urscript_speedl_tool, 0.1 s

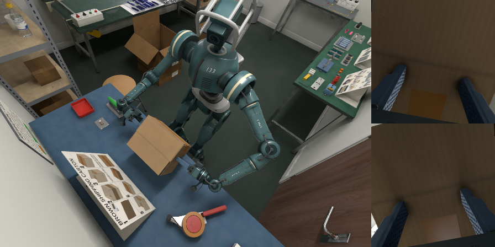R -133 859 539, 71 5 -71, 34 85 40, 70. L 73 857 362, -80 4 60, -33 -86 -39, 70. Base. Camera 1019, 9 82 56, 99 -11 0

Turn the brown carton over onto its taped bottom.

speedl(in_tool([0.006, 0.010, 0.002, 0.02, -0.14, -0.54]), a=5) # right
rq_move(93) # right
speedl(in_tool([0.000, -0.002, 0.004, 0.07, -0.14, 0.62]), a=5) # left
rq_move(93) # left
set_base([0.000, 0.000, 0.00])
